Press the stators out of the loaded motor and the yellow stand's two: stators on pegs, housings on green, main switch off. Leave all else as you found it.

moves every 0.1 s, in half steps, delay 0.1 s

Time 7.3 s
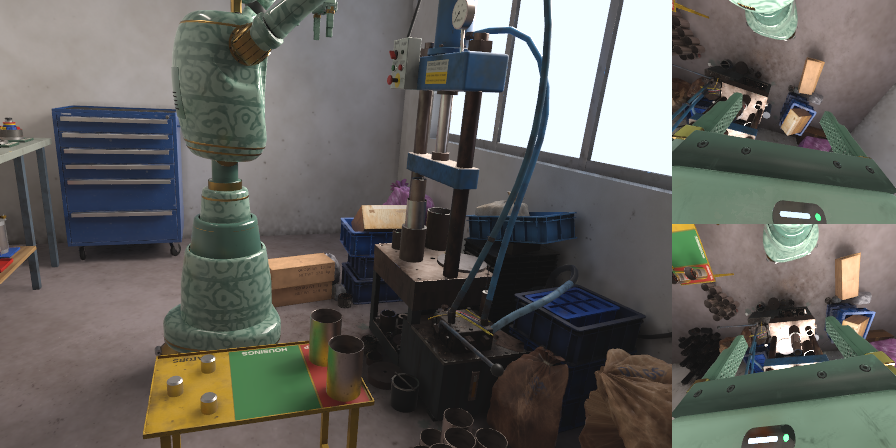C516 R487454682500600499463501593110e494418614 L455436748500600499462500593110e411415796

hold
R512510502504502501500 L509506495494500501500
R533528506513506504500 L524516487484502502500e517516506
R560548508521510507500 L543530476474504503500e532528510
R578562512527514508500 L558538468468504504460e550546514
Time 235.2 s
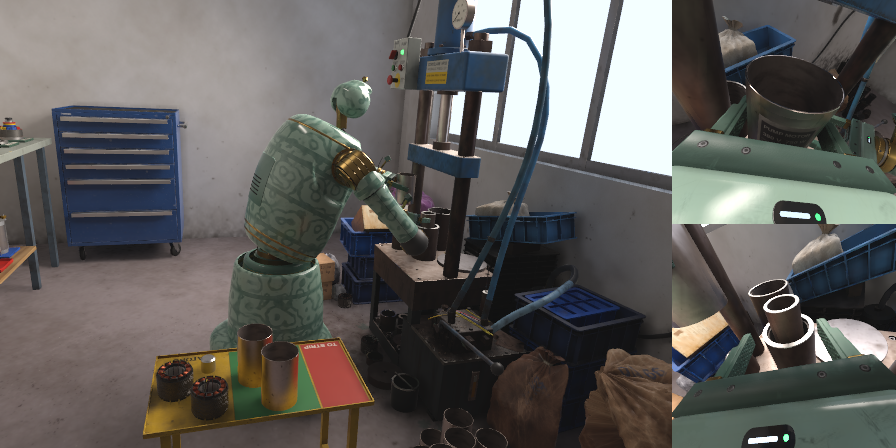C516 R597623719569521569571500429087e571614610 L591596747591527468466500406084e477570798

R541512539
R546516546
R546514546
R542512541 L498498500500500498500
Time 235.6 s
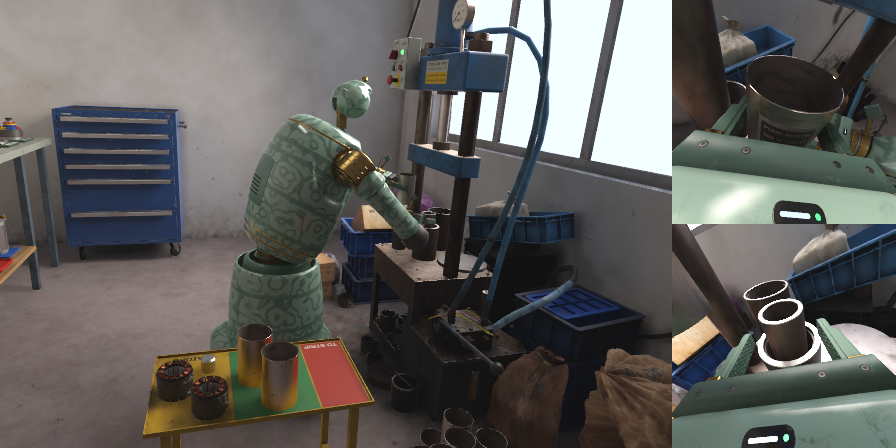C516 R606626728569521569571500429087e573612617 L591596747591527468466500406084e477570798

R533510534
R526506527
R514502514
R503500504500500500460
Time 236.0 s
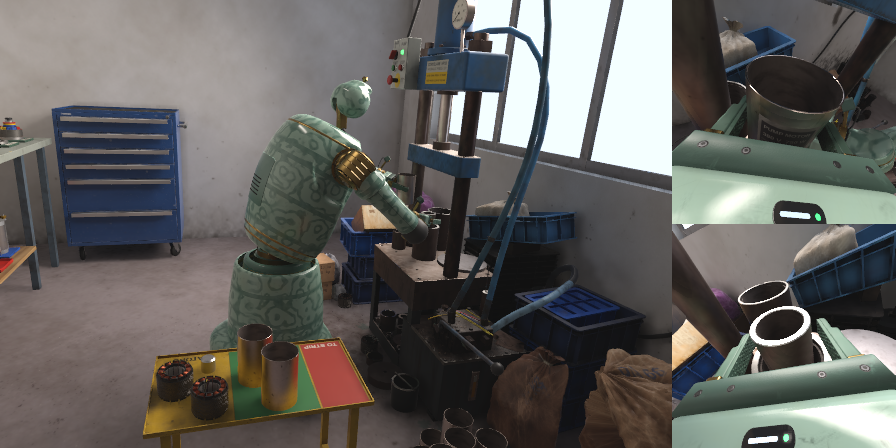C516 R614628735569521569571500429087e574609625 L591596747591527468466500406084e476570798

R500498498500500500460
R500498498500500500460
R498498500500500500490
R498498500500500500490
R498498500500500500490
hold
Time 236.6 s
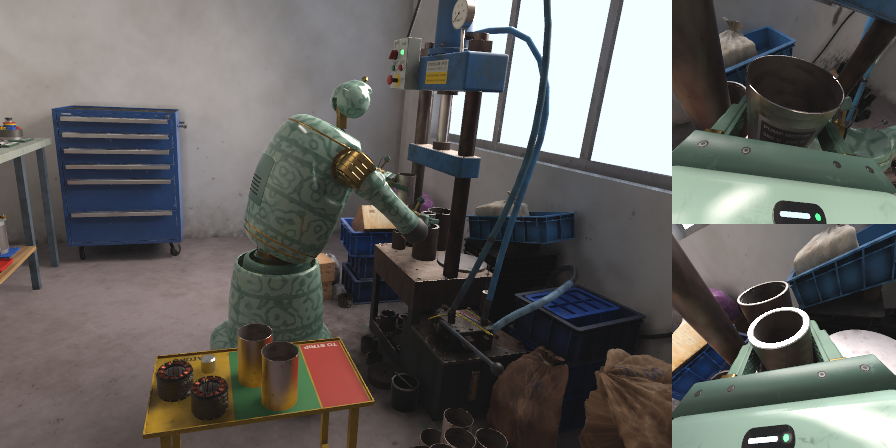C516 R614628735569521569571500429063e574609626 L591596747591527468466500406084e477570798

hold
R498472500
R498444500
R500410500 L498494498
R498392498
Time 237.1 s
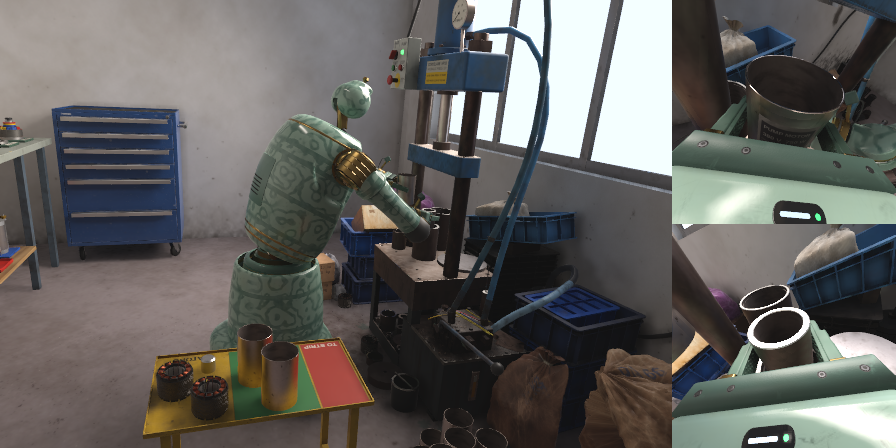C516 R614623735569522569571500429063e575608625 L591596747591527468466500406084e476570798

R497390496504502497500e525466503
R494398489504506497500
R480422458502516498500
R464448424502526498500 L499496496
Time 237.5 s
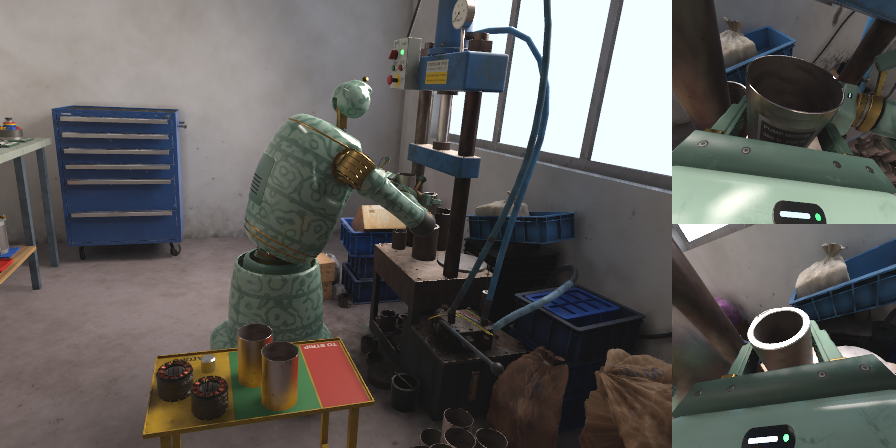C516 R613604733571522567569500427063e579602625 L591596747591527468466500406084e476570798

R453474403502532498500 L512502486500498500500
R454488397504534497500 L529510474
R466508398504528497500 L547518461500496500500
R483528399504518497500 L558522452502494500500
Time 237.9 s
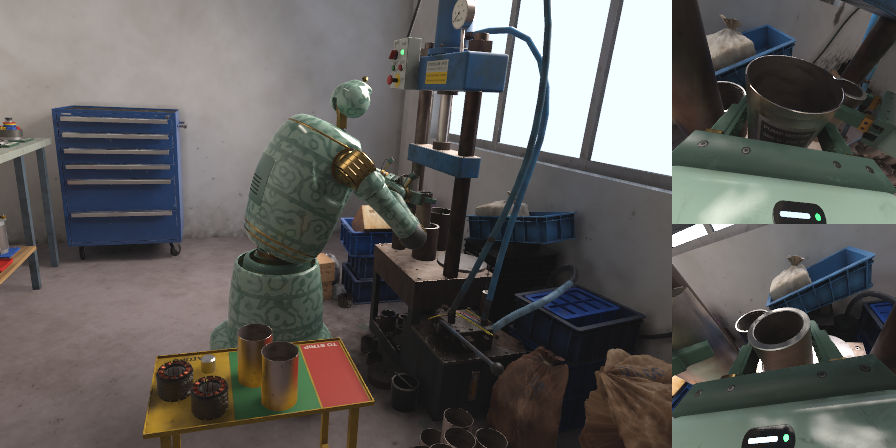C516 R603602714584522550552500414063e572612620 L595598744591527468467500405084e481573797

R502548409502504498500 L563526445500492500500
R516562423502494498500e512490390 L563528445500492498500
R525570432500488498500e518472389 L554534452500492498500
R528574436500484498500e512466395 L541540462
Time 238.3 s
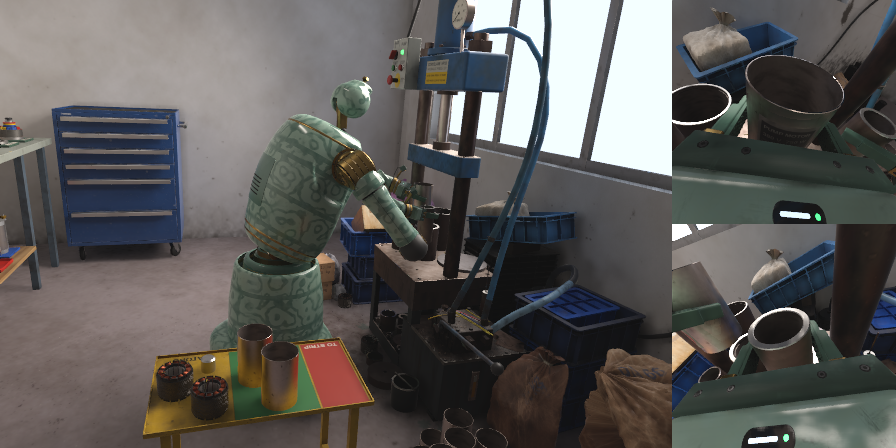C516 R605615697584521550551501414063e569616602 L609604733592527473472500404084e497584791

R526574436500484498500e508464404 L523540477
R524570438500484498500 L507536491500498500500
R521556449498486498500 L496522501
R515538462498490498500 L496504501
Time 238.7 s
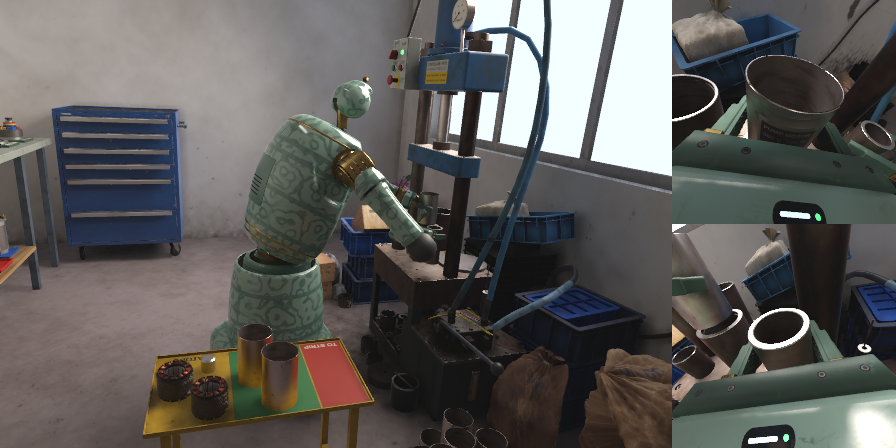C516 R611632684578521560561501421063e571609582 L614613729593527475474500403084e503593785

R507516479
hold
hold
hold
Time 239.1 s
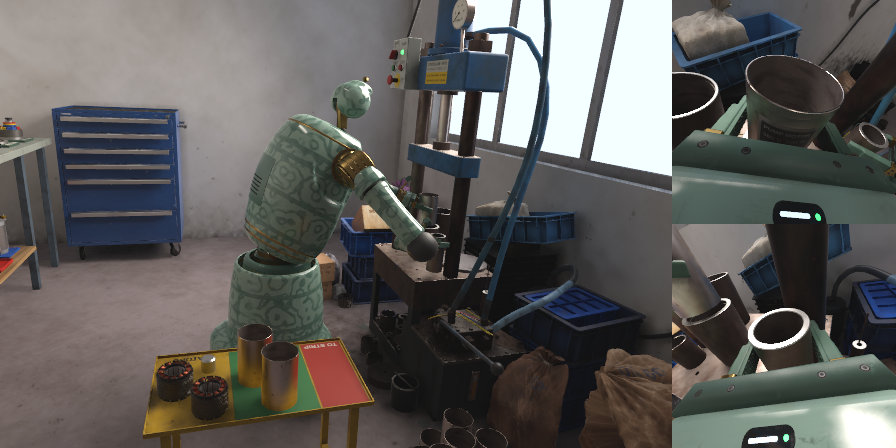C516 R613636680576521562563500422063e570607577 L614614729593527475474500403084e503594784

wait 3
L496494501
L496492501
L496492499
hold
